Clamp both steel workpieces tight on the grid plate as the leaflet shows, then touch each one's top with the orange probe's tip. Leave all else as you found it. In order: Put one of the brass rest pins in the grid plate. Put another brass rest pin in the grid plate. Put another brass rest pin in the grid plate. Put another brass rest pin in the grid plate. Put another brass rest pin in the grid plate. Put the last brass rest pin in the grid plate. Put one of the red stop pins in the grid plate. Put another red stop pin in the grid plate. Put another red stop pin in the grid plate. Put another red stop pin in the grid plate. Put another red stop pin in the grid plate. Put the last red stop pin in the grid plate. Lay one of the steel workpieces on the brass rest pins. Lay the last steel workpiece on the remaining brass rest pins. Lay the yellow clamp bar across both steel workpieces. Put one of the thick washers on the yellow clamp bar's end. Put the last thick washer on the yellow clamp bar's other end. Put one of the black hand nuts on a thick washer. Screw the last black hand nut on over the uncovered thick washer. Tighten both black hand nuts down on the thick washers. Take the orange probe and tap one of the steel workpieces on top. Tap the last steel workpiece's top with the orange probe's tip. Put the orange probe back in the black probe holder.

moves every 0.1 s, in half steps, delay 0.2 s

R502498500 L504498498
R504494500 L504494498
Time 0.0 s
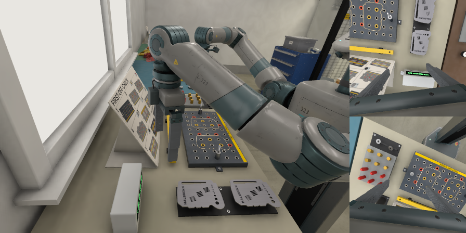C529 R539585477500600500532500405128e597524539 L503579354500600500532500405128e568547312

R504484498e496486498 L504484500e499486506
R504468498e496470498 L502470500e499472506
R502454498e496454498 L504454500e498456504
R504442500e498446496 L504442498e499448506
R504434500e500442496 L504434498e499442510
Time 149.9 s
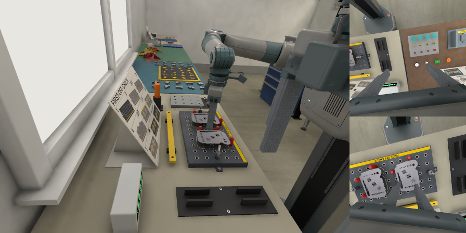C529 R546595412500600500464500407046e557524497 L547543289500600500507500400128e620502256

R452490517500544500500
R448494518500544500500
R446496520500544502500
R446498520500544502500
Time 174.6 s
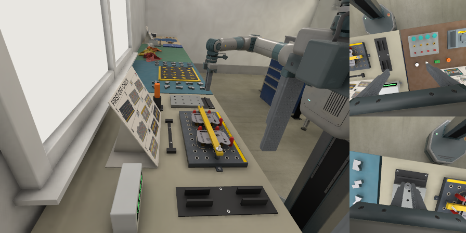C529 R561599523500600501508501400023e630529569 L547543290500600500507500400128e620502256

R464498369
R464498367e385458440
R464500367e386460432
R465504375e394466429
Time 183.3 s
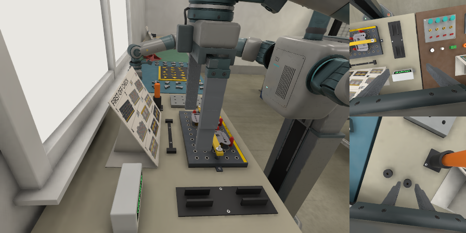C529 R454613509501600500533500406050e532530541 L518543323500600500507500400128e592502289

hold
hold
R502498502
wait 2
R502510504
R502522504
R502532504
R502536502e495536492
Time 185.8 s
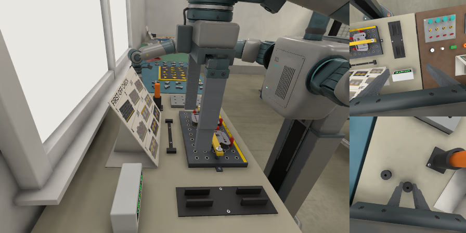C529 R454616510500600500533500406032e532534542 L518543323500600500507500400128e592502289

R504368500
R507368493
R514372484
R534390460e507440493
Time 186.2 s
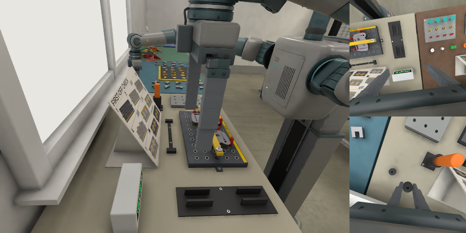C529 R454594510500600500533500406032e533523543 L518543323500600500507500400128e592502289

R554414438e512446501
R572448416e510460503
R581476405e508474501
R584492399
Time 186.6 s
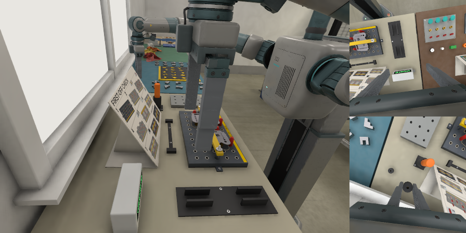C529 R462577500500600501533501406032e535512544 L518543323500600500507500400128e592502289

R584498399
R586500396
R586500396
R588500396
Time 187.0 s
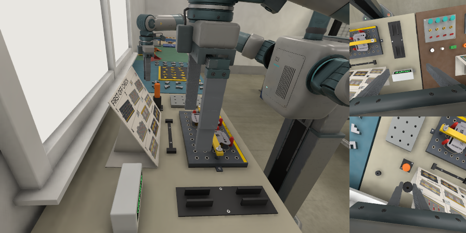C529 R476577482500600501533501406032e536509543 L518543323500600500507500400128e592502289

R588498396
R586498396e485486453
R586498396e484484447
R586500398e484484441
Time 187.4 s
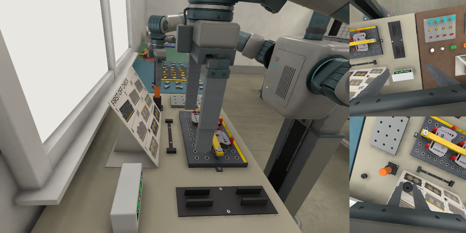C529 R491577463500600501533501406032e534507537 L518543323500600500507500400128e592502289

R586500398e483486435
R586498398e485484429
R584498399e486484423
R584498399e487484417
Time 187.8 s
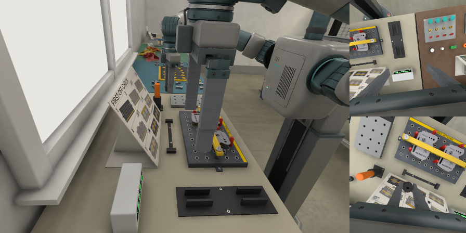C529 R506577445500600501533501406032e532503526 L518543323500600500507500400128e592502289

R586498398
R586498398
R586498398498500500500
R586498398
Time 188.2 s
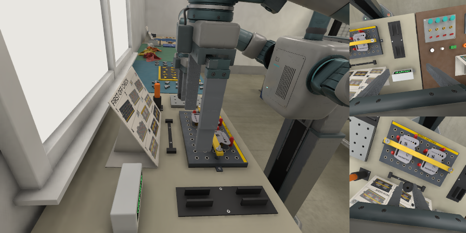C529 R521577426500600501533501406032e530499510 L518543323500600500507500400128e591502289

R586498398e503488395
R584498399e509486392
R584498399e515488390
R584506401e517498390
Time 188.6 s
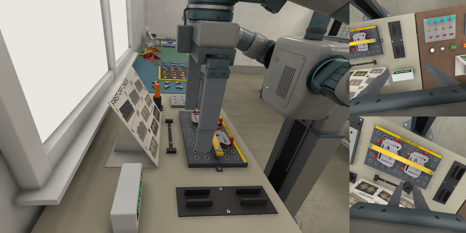C529 R536577408500600501533501406032e530497492 L518543323500600500507500400128e591502289

R582518403e517508392
R570548418e512526404
R554578438e506544419
R532598464
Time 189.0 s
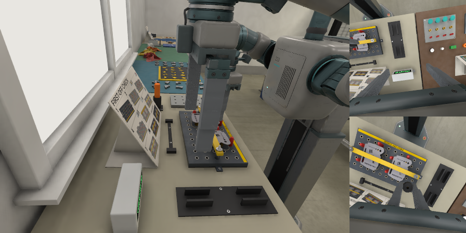C529 R550580390500600501533501406032e534497472 L518543323500600500507500400128e591502289

R515598486
R506576499
R504550502
R504524502
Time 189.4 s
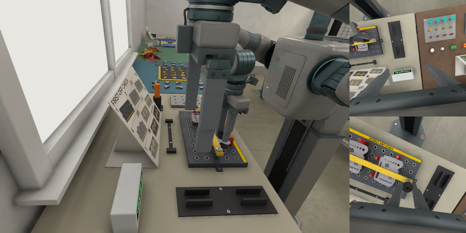C529 R554597386500600500533500406032e533506465 L518543323500600500507500400128e591502289

R504510502
hold
hold
hold
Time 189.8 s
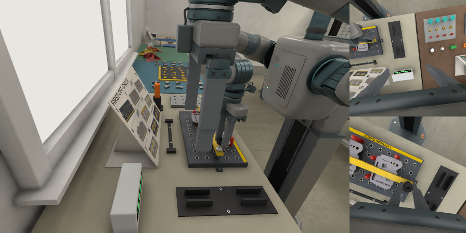C529 R554601385500600500533500406032e532508464 L518543323500600500507500400128e591502289

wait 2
R500500502
R498502502
R498504502
R498504502
R500508502
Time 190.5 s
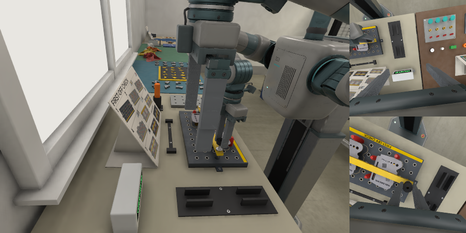C529 R554601386500600500533500406032e532509464 L518543323500600500507500400128e591502289

R502510502
R502512502
R502512502
R502510502
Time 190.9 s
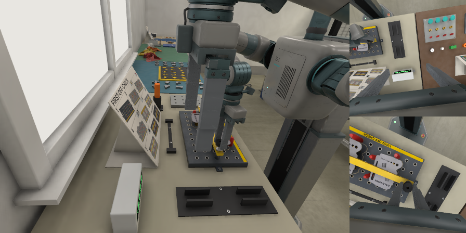C529 R554603386500600500533500406032e532510464 L518543323500600500507500400128e591502289

R502508502
hold
hold
R502502504500500500515
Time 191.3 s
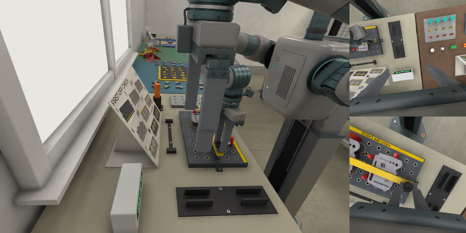C529 R554605386500600500533500406031e532511463 L518543323500600500507500400128e591502289

hold
R502500502
hold
R502494502
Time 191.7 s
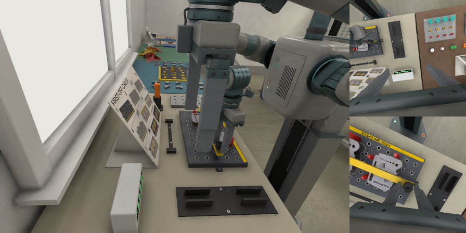C529 R554605386500600500533500406046e532511463 L518543323500600500507500400128e591502289

R502478502
R502458502
R502424502e509454511
R499398506500502500504
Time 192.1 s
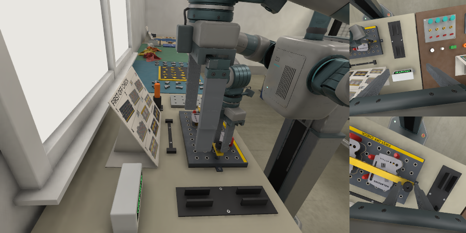C529 R554602385500600500533500406046e532510464 L518543323500600500507500400128e591502289

R490384519500504500500
R478388539500506500500
R459414567500506500500
R443446590500506500500
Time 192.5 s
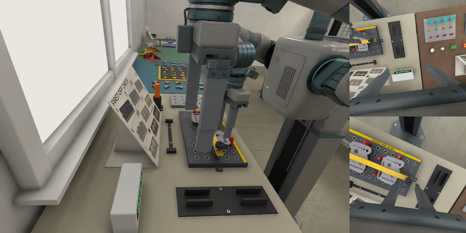C529 R552584388500600500531500405050e534499470 L518543323500600500507500400128e591502289

R433474606500506500500e483492608
R429490608e485500610
R429496610502504500500
R429498610502504500500
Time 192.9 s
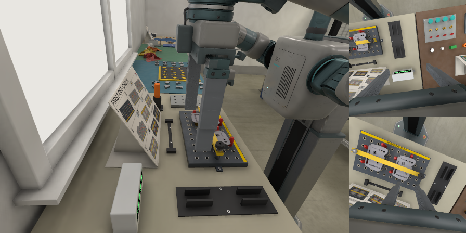C529 R540577405500600499528499404050e531495489 L518543323500600500507500400128e591502289

R429498610502506500500
R429500610
R429500610500504500500e506516600
R429500610500504500500e510514597
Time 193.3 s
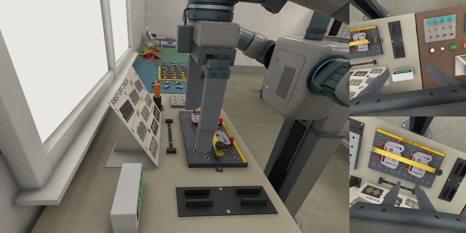C529 R527577424500600500525499403050e530498509 L518543323500600500507500400128e591502289

R427498610500506502500
R429498610
R429498610502506500500
R429498612
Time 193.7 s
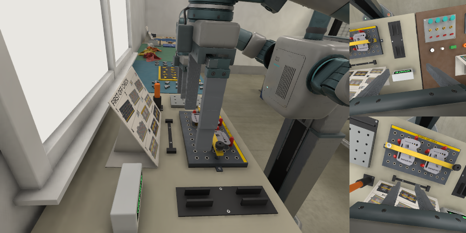C529 R514577443500600499522499403050e532501527 L518543323500600500507500400128e592502289

R429498610502504500500e521516568
R429500610500504502500e523514564
R427498610500506502500
R427498610 L505498506500500500460
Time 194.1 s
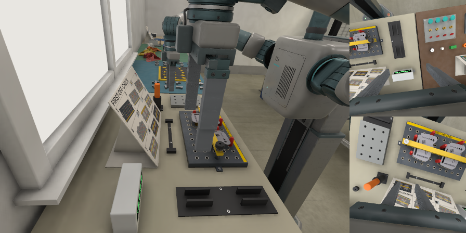C529 R501577462501600499520499402050e536504540 L518544323500600500507500400128e592502289

R429498610502504502500 L512506517500498500460
R429500610502504502500 L520520534500496500460
R429498610502506502500 L534538559500494500460
R429498610e508516523 L547552580500492500467
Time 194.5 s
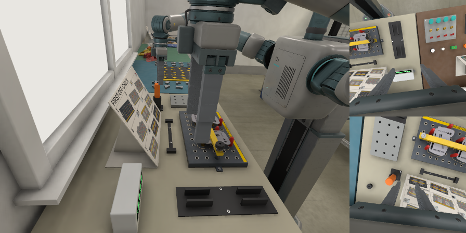C529 R487577482501600499517499401050e540508549 L519545325500600500508500400079e592503289

R429498612500506500500e508510517 L556560593500490500500
R429500610 L559564598500490500500
R429498610500506502500 L561566602502490500500
R429500608 L561568602502490500500e479504510
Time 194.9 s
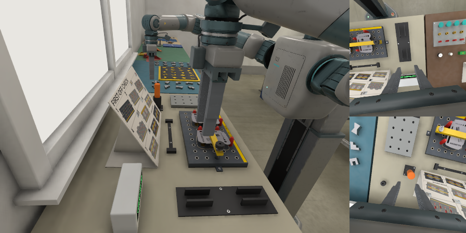C529 R474577501501600499514499401050e542510554 L528555340500600499514499401046e592505288

R429504608502504502500 L561568602502490500500
R430512604502504502500 L561566602502488500500
R439540593502506502500 L561566602502488500500
R452572575502506502500 L559568602502490500500
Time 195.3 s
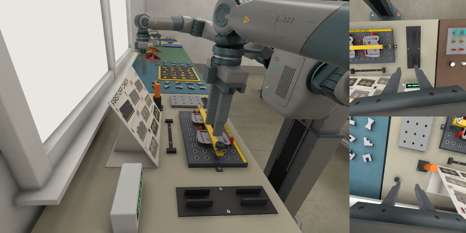C529 R461578520501600499511499401050e540513553 L538568358499600499520499402046e588506290

R469602548502506502500 L559570600502490500500e436500543
R484618522 L559572598502490500500e431502548
R497622506 L553580587502490500500e427514552
R502616500 L544586572504490500500e433528547
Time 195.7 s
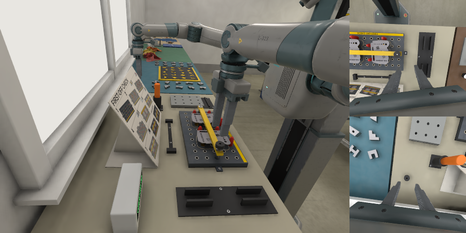C529 R454594531501600499508499400050e537523550 L548580376499600499527499404046e577505297

R502592500 L529578547504492500500e449534533
R502564498 L517560524502492500500
R502532498 L509534509502496500500
R504512498
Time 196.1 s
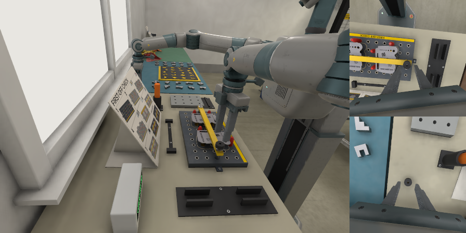C529 R454612531501600500508500400050e536532550 L553594386500600499532500405046e567510304

L502502500
hold
hold
hold
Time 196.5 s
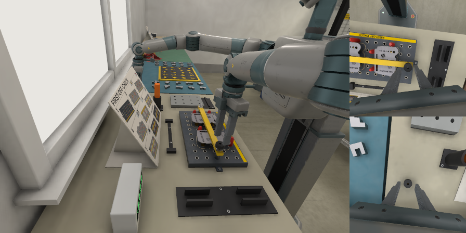C529 R454613531500600500508500400050e536533551 L554596386500600500533500406046e567511304

hold
R502496496
L502498500
hold
R504498498
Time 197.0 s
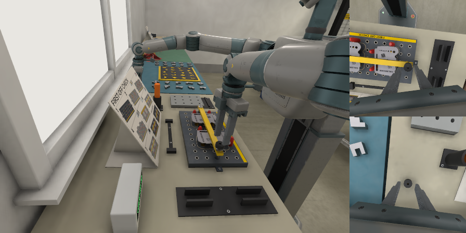C529 R454613531500600500508500400050e536533550 L554596386500600500533500405046e567511304

hold
hold
hold
R502508500
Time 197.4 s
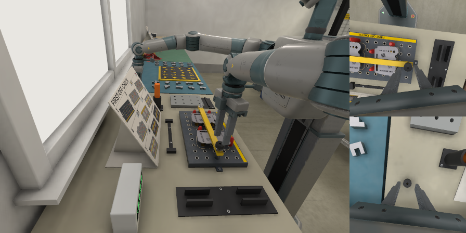C529 R454613530500600500508500400050e536533550 L554596386500600500533500405046e567511304

R502520502
R502532502
R502538500
R504536500
R504528500
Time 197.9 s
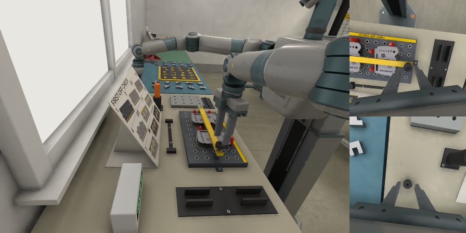C529 R454617531500600500508500400050e536536550 L554596386500600500533500405046e567511304

R504514500
hold
R502500500
R502498500500502500460
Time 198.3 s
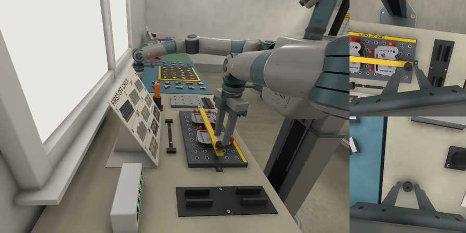C529 R454622531500600500508500400050e536538550 L554596386500600500533500405046e567511304

R502498500500502500460
R502498498500500500460
R502498500500500502490
R504498500500500502490
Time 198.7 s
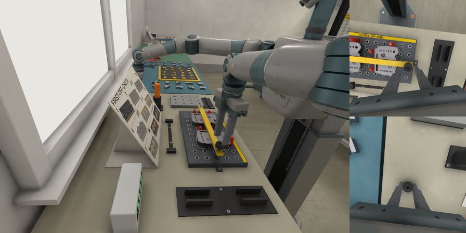C529 R454623531501600500507500400030e535538549 L554596386500600500533500405046e567511304

R504498500500500500490
hold
hold
hold
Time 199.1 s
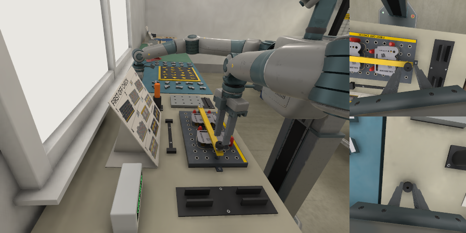C529 R454623531500600500507500400030e536538550 L554596386500600500533500405046e567511304

hold
hold
R502478500
R502456500500496500500
R502422500500490502500
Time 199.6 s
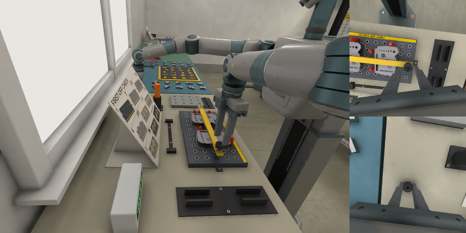C529 R454622531501600500507500400030e536538550 L554596386500600500533500405046e567511304

R508398497500482500500e506444503 L502498500
R527384493500476500500
R551390485500472498500
R584418477500470498500
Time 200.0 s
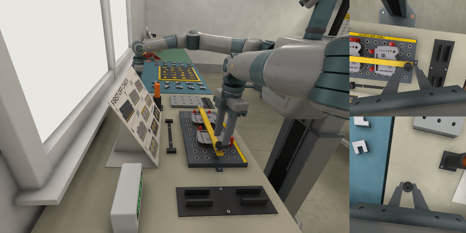C529 R455606530500600500517500401030e537528553 L554596386500600500533500405046e567511304

R608450471500470498500
R623476461500472498500
R626490453498474498500
R625496443498476498500
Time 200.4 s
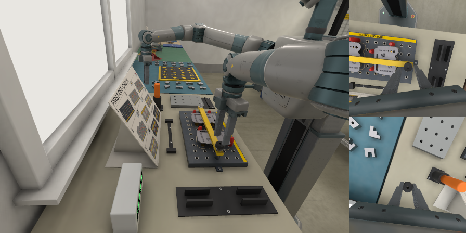C529 R471595525499600501534501406030e547521565 L554596386500600500533500405046e567511304

R622500437498476496500e534492535
R617500429500476496500
R615500424500476496500
R612500420500476498500
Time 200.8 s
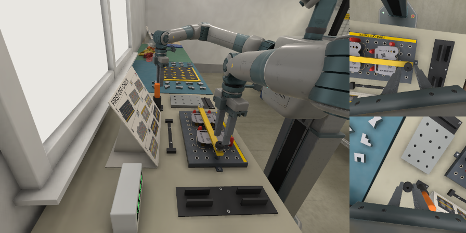C529 R493595515499600500548500412030e555519573 L554596386500600500533500405046e567511304

R612498420498476498500 L502502500
R610498418498476498500e491494489 L502510498
R610500418498476498500e484488480 L502520498
R610500416500476498500 L502530498
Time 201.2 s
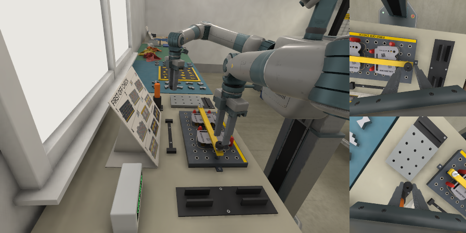C529 R512595501499600500561501420030e556518574 L554597386500600500533500405046e567512304

R610500418500476498500 L502536498
R610500418500478498500 L502534498
R608502418498478498500 L502526500500492500500
R599510425498478498500e456492442 L502514500500456500500
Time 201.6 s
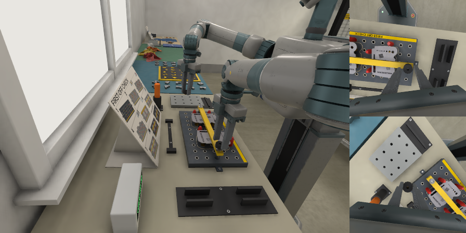C529 R531595487499600501571501430030e551516569 L553603386500600500533500405046e565516304

R586518437498478496500e458496442 L502506500500414500500
R558526458500484496500e465508457 L502500500500386500500
R532528477500490498500e477516476 L502500500500384500500
L502498502500418500500
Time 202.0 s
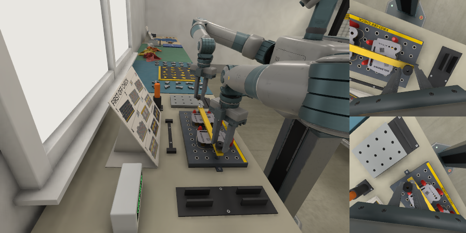C529 R546598476500600500580500440030e544515559 L553605385500600500568500427046e565517304

R504508500498498500500 L502498502500458500500
hold
hold
hold
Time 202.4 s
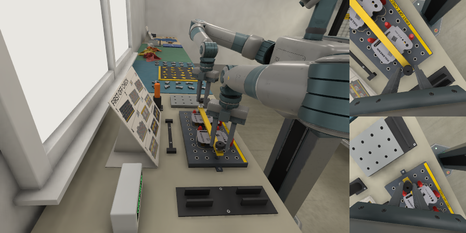C529 R547600475500600500581500441030e543516558 L553605386500600500590500456046e565517304

hold
hold
hold
R502500500
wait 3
R502500502
R502502504
R502504504
